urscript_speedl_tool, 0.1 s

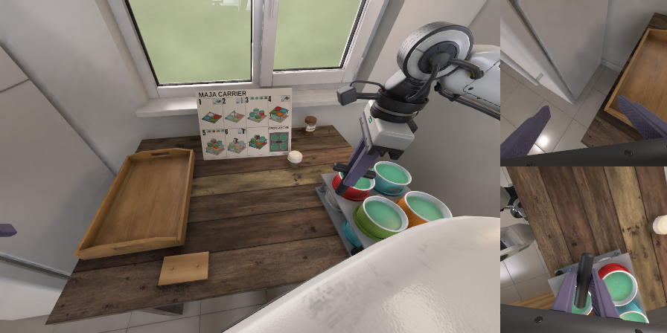R 247 312 271, 0 100 -1, 33 1 94, 23. L -518 315 85, -39 85 36, 68 0 74, 128. Base. Camera 547, 0 72 70, 100 0 0

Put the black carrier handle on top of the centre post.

speedl(in_tool([-0.254, 0.106, -0.023, 0.00, 0.00, -0.74]), a=5) # right
rq_move(231) # right
speedl(in_tool([0.000, 0.000, 0.000, 0.00, 0.00, 0.00]), a=5) # left
rq_move(0) # left
set_base([0.000, 0.000, 0.00])
